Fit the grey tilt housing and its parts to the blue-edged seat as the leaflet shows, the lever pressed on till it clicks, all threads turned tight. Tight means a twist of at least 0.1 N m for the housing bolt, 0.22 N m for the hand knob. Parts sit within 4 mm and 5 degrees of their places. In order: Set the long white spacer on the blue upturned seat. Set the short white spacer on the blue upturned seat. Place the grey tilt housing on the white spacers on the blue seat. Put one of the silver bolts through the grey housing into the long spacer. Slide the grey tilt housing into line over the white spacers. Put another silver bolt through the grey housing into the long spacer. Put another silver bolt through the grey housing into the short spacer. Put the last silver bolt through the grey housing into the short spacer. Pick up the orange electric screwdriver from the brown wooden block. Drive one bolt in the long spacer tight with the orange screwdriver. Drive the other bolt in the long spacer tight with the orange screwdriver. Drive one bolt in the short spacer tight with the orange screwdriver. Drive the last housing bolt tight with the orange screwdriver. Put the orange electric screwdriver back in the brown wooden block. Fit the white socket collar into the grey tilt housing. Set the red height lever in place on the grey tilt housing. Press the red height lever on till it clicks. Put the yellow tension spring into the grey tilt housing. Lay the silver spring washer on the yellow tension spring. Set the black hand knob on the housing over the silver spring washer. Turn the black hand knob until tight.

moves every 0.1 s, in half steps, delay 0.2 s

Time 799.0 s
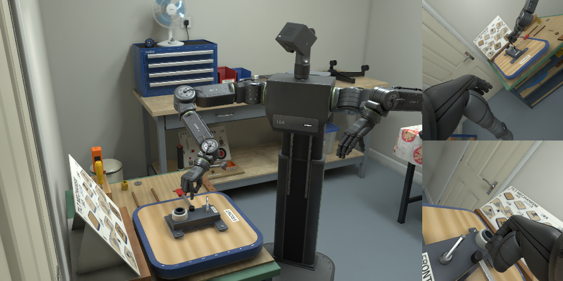C522 R475686571486594469440467427000t517537568i515538604m505536563r491534556l481532550e466617663 L611634553500600500593500537081t513510603i518411604m503410605r489410602l476412586e698604593

Rt496462535i502540502m499533540l501501500
Rt496456524i504538498m500550533
Rt497464507i505526496m501544516
Rt499482498i504514497m501527503
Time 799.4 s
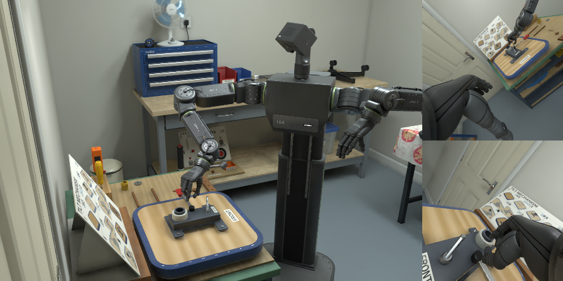C522 R475686571486594469440467427049t514507605i516576608m504563603r491534556l482533550e466617663 L610634553500600500593500537081t513510603i518411604m503410605r489410602l476412586e698604593

Rm501510499
hold
hold
R490496511500502500500t500506501i500494500m500495500
R477492524501504498500t500511501i500489500m500489500e493488522
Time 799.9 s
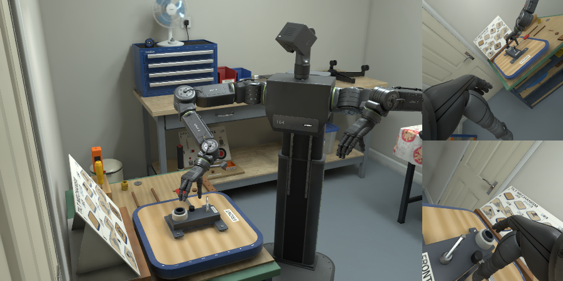C522 R475686571486594469440467427081t513490603i520588605m505590605r491534556l482533550e466617663 L610634553500600500593500537081t513510603i518411604m503410605r489410602l476412586e698604593

R454484548505508497500t500513501i500488500m500488500
R436478569507512496500t500512500i500489500m500488500
R420474585509514496500t500510500i500494500m500489500e485496600
R410474594509516496500t500505500i500495500m500495500
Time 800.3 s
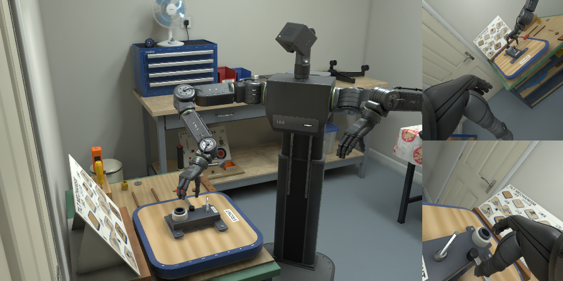C522 R471684576486595471438469428064t513501605i519576605m505579605r491534556l482533550e465615670 L611634553500600500593500537081t513510603i518411604m503410605r489410602l476412586e698605593

R404474597509516494500i501500500m500499500
R405476599511518493500t500506500i500497500m500499500r500500499l500500499
R405480601511518493500t500501500i500499500m500498500r501500500
R403482602511518493500t500504500i500497500m500497500r500500499
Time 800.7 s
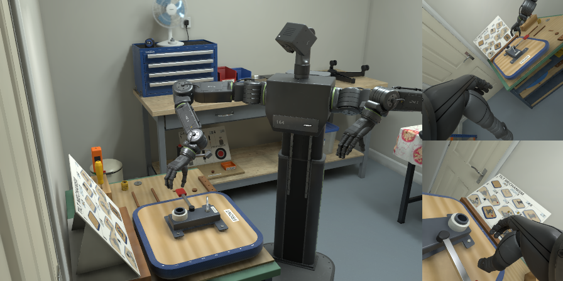C522 R456680591487596477431474433052t513508605i520571605m505572605r491534556l482533550e464615688 L610634553500600500593500537081t513510603i518411604m503410605r489410602l476412586e698605593

R403488602509518494500t500498500i501500500r500500501
R403494602509518494500i501500500
R405508599509518494500i500501500
R407520599509518494500
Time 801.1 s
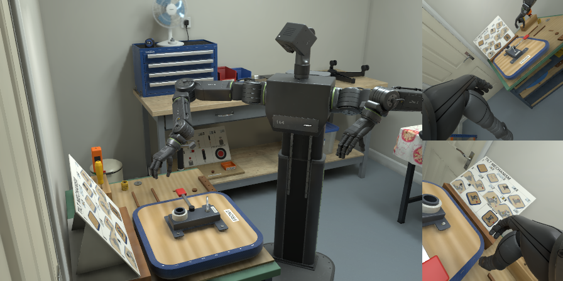C522 R441678608489598483423481439047t513510605i520569605m505569605r492534555l482533550e467617704 L610634553500600500593500537081t513510603i518411604m503410605r489410602l476412586e698605593

R408534596511518493500
R408540596509518494500
R410546596509516494500
R410550596509516494500
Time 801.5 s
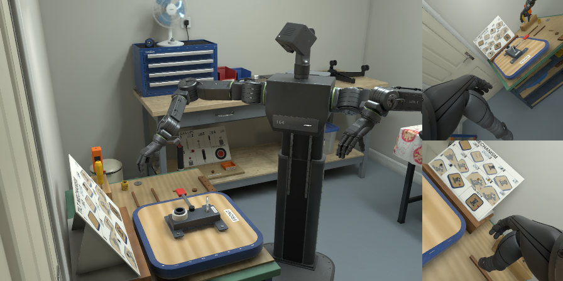C522 R425682624492599489417487446048t513509605i520570605m505569605r492534556l482533550e470619711 L610634553500600500593500537081t513510603i518411604m503410605r489410602l476412586e698605593

R412552595509516494500
R411554593509516494500
R413558591507516494500
R414558589507516494500
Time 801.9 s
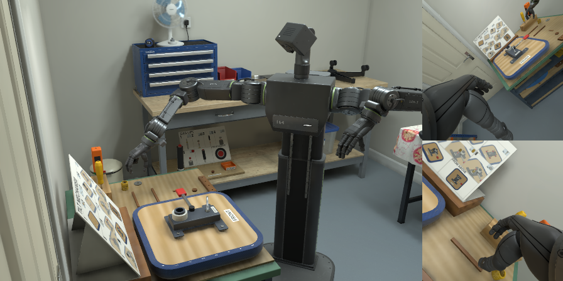C522 R411690639495600495412493453048t513509605i520570605m505569605r492534556l482533550e470619712 L610634553500600500593500537081t513510603i518411604m503410605r489410602l476412586e698605593

R423560580507516494500
R434558569505514495500
R454548548
R472536529502506500500
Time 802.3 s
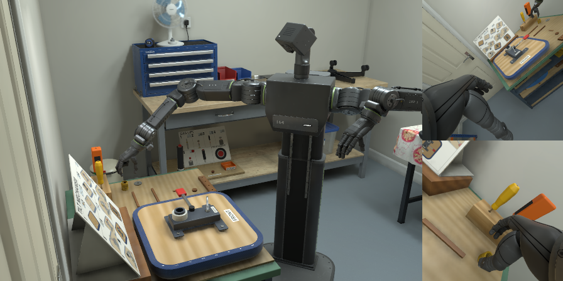C522 R397700653499600498408499461048t513509605i520570605m505569605r492534556l482533550e468620706 L610634553500600500593500537081t513510603i518411604m503410605r489410602l476412586e698605593

R489520513
hold
hold
hold
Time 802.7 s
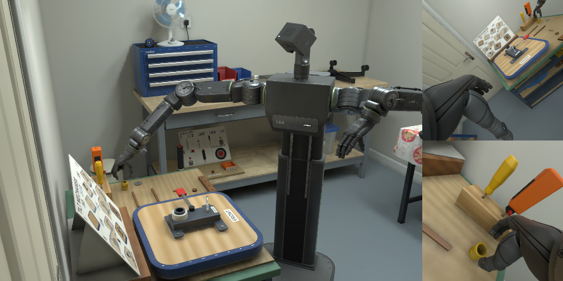C522 R393706658501600499407500464048t513509605i520570605m505569605r492534556l482533550e467621701 L610634553500600500593500537081t513510603i518411604m503410605r489410602l476412586e698605593

hold
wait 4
R504504501
R504512499
R506524499
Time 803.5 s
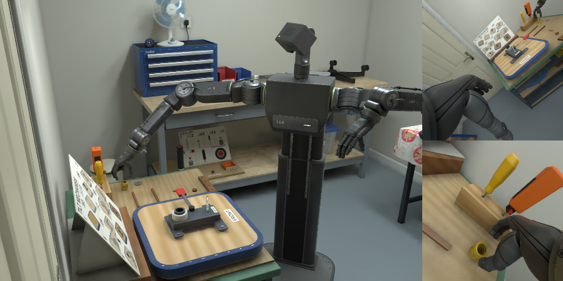C522 R393707658500600500407500464048t513509605i520570605m505569605r492534556l482533550e467621701 L610634553500600500593500537081t513510603i518411604m503410605r489410602l476412586e698604593

R504534499
R504540499
R502538501502500501500
R502530501
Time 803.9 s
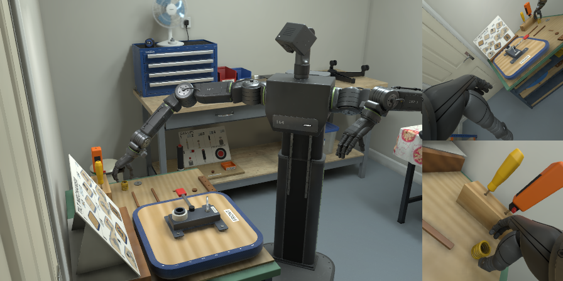C522 R393711658500600500407500464048t513509605i520570605m505569605r492534556l482533550e466623698 L610634553500600500593500537081t513510603i518411604m503410605r489410602l476412586e698604593

R502518501
R502508501500500500500
hold
hold
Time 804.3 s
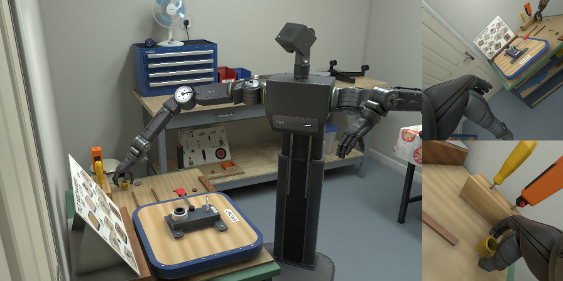C522 R393716658500600501407500464048t513509605i520570605m505569605r492534556l482533550e466625695 L610634553500600500593499537081t513510603i518411604m503410605r489410602l476412586e698605593

hold
hold
Rt500503500i500497500m500497500
Rt500505500i500495500m500495500
Ri500495500m500495500
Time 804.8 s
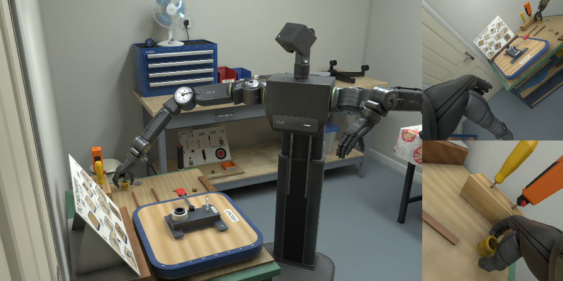C522 R393716658500600501407500464048t513509605i520569605m505569605r492534556l482533550e466625694 L610634553500600500593500537081t513510603i518411604m503410605r489410602l476412586e698605593

Rt500504500i500495500m500495500
Rt500504500i500495500m500495500
Rt500504500i500495500m500495500
Rt500504500i500495500m500495500
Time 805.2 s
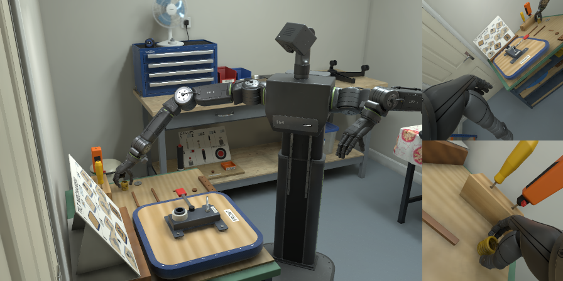C522 R393716658500600501407500464036t513514605i520563605m505562605r492534556l482533550e466625694 L610634553500600500593500537081t513510603i518411604m503410605r489410602l476412586e698605593

Rt500505500i500495500m500495500
Rt499505500i500495500m500495500
Rt499500500i500495500m500500499
Rt500503499i500499499m500498499
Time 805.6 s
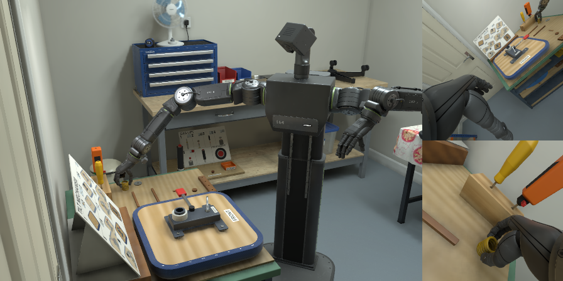C522 R393716658500600501407500464028t513518605i520558605m505558606r492534556l482533550e466625694 L610634553500600500593500537081t513510603i518411604m503410605r489410602l476412586e698605593

Rt501508498i499498499m500496498r500500499
Rt501513497i499497499m500494499r500500497l501500498
Rt501510498m500495499
hold
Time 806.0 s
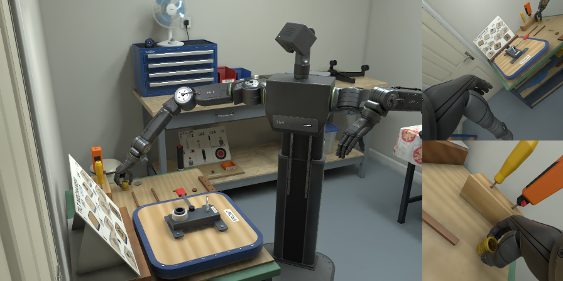C522 R393716658500600501407500464026t513519604i520557605m505558605r492534555l482533549e466625694 L610634553500600500593499537081t513510603i518411604m503410605r489410602l476412586e698605593

Ri500495499r500500498l501500498
Rr500500498
R502492501t501510498r500500498l500500498
R504484499r500500498l500500498
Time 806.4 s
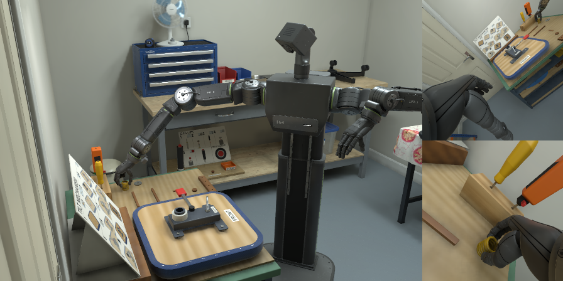C522 R393716658500600501407500464026t513519604i520557605m505557605r492534552l483533547e466625694 L610634553500600500593500537081t513510603i518411604m503410605r489410602l476412586e698605593

R513468493500498500500m500495498r500500498
R524456482500494500500i499495499r500500498l500500498
R546446462500490500500t501511498r500500498l500501498
R566440443500486500500t501512497m500494498r500501498
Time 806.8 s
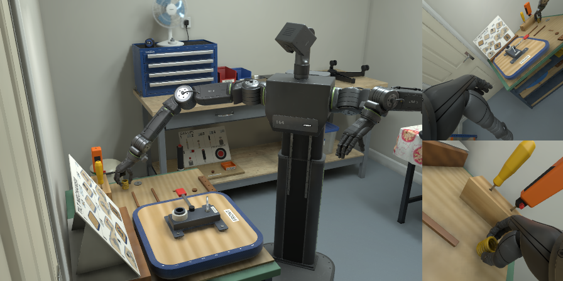C522 R394713657500600501407501463026t513519604i521557605m505557605r492533550l482533545e466623698 L610634553501600500593499537081t513510603i518411604m503410605r489410602l476412586e698605593

R583438426498484500500
R593436418498482500500i499494498l500501499
R599438414498480500500r499501499
R600440412500480500500
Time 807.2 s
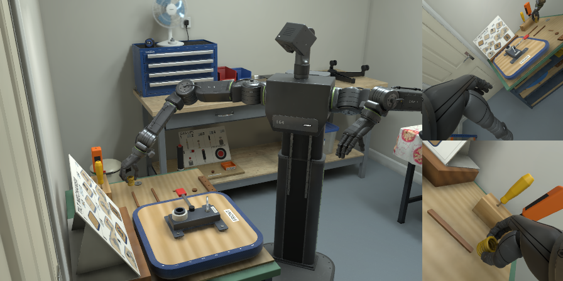C522 R406703646500600501410500456025t513519604i520557605m505557605r492534548l482534543e468620706 L610634553501600500593499537081t513510603i518411604m503410605r489410602l476412586e698604593

R602442412500478500500
R602442412500478498500
R602444412500478498500r500501499
R602446412500480498500
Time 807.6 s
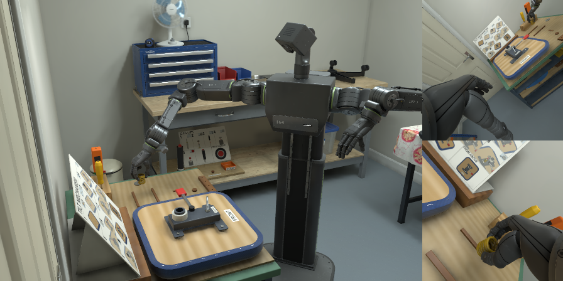C522 R421694632499600501416500446025t513519604i520556605m505557605r491535547l482535543e469618708 L610634553501600500593499537081t513510603i518411604m503410605r489410602l476412586e698604593

R604448411500480498500
R604450409500480500500
R604454409500478500500
R604460409500478500500
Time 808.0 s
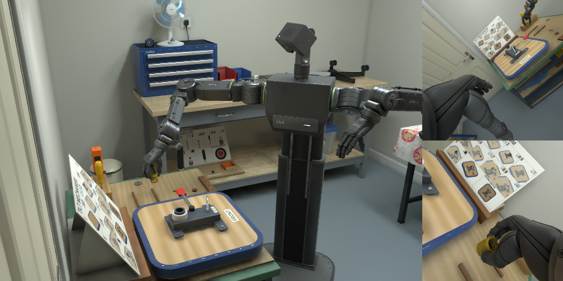C522 R438685617499600500423500436025t513519604i520556605m505557605r491536547l482535542e467618703 L610634553501600500593499537081t513510603i518411604m503410605r489410602l476412586e698604593

R605464409500478498500
R605466407500478498500e487490419
R607468406500478498500e490488410
R607470406498478500500e495486404
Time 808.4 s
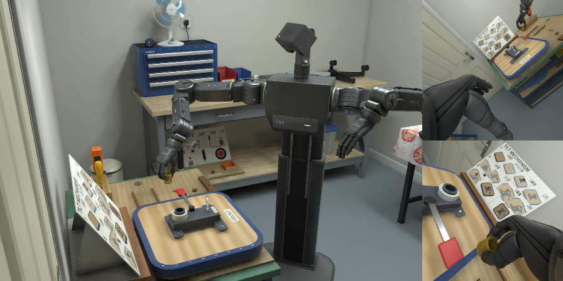C522 R454679602500600501431500428025t513519604i520556605m505557605r491536547l482535542e465617692 L610634553500600500593499537081t513510603i518411604m503410605r489410602l476412586e698604593

R607472408498478500500e500488399
R605472409498478500500
R605472409500478500500
R604476409500478500500
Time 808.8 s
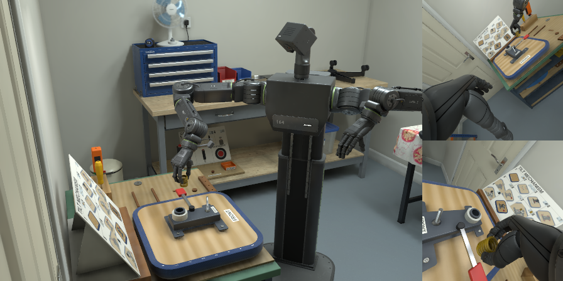C522 R471675586499600500441500420025t513519604i520556605m505557605r491536547l482535542e464615676 L610634553500600500593500537081t513510603i518411604m503410605r489410602l476412586e698604593

R592488420500482498500
R577500434498484499500e524498420
R552510459
R529516476500494500500
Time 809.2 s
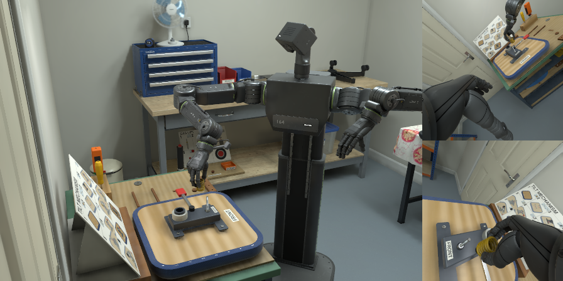C522 R486673572499600500450500414025t513519604i520556605m505557605r491536547l482535542e467615660 L611634553500600500593500537081t513510603i518411604m503410605r489410602l476412586e698604593

R514512490
R504506499500498500500
hold
hold
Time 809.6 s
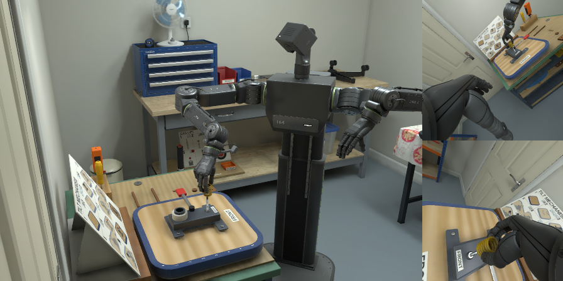C522 R490675568499600501452500412025t513519604i520556605m505557605r491536547l482535542e468615656 L611634553500600500593500537081t513510603i518411604m503410605r489410602l476412586e698604593

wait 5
R499500502
hold
hold
hold
R499500504501500498500
R497500505505500497500
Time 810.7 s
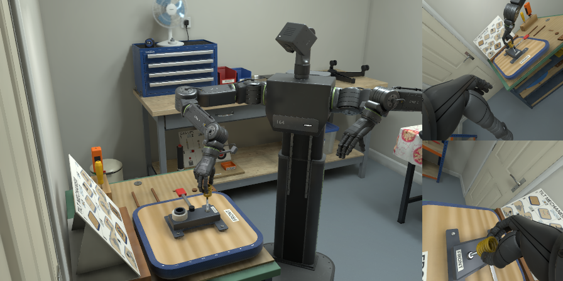C522 R490675568500600500452500412025t513519604i520556605m505557605r491536547l482535542e468615656 L610634553500600500593500537081t513510603i518411604m503410605r489410602l476412586e698604593

R497502503
R497504503
R499508502
R500512502
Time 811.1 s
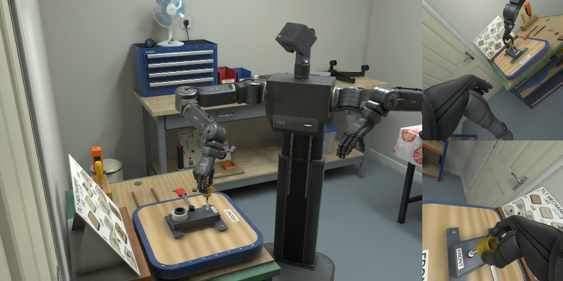C522 R489676569501600503452503412025t513519604i520556605m505557605r491536547l482535542e468615656 L610634553500600500593500537081t513510603i518411604m503410605r489410602l476412586e698604593

R500518502
R500526502
R500530502
R500534502
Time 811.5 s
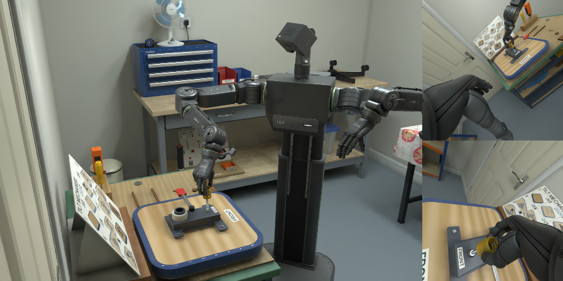C522 R489679569501600503452503412025t513519604i520556605m505557605r491536547l482535542e468616656 L611634553500600500593500537081t513510603i518411604m503410605r489410602l476412586e698604593

R501534504t502512498i498494499r500501500
R501534504
R501536504
R500536502
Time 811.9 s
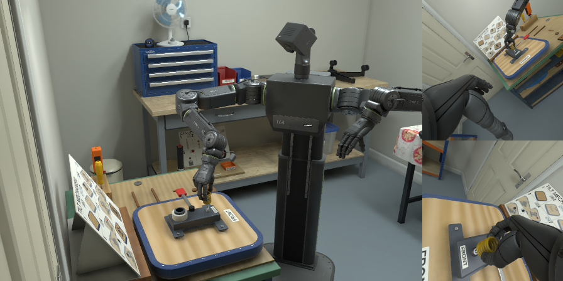C522 R489684569501600503452503412026t514519604i520557605m505557605r491536547l482535542e469619655 L610634553500600500593500537081t513510603i518411604m503410605r489410602l476412586e698604593

R499534502
R499532502e505510488
R500522502
hold
